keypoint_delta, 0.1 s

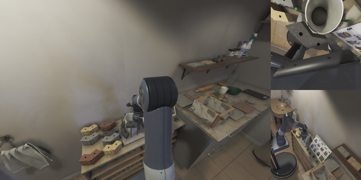R 18 605 475, 0 100 1, 27 -1 96, 78. Base. Camera 829, 0 54 84, 100 0 0

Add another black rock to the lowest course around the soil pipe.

R500516500504500515494501483
